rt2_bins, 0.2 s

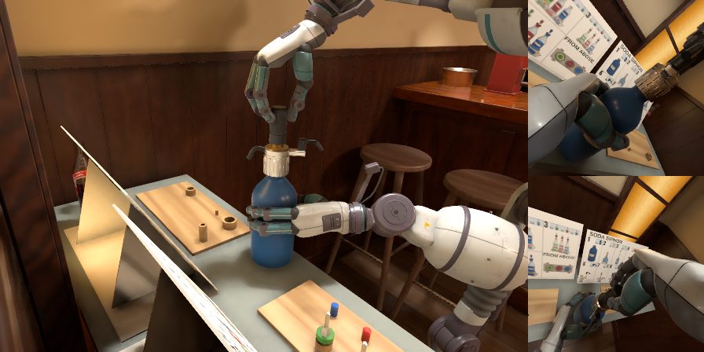R 566 -244 338, -1 1 -100, 97 -25 -1, 23, tips 22 37 153, 34 80 154, 9 82 154. L 572 -255 126, 47 -87 -17, -88 -47 -1, 84, tips 22 -7 153, 30 -111 155, 7 -112 154. Base. Camera 845 367 498, -35 -85 -40, -93 36 3

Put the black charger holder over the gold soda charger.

0 129 128 128 129 128 49 238 128 128 128 128 128 128 128 128 128 128 128 128 128 128 128 108 128 128 128 128 128 128 128 128 128 128 128 128
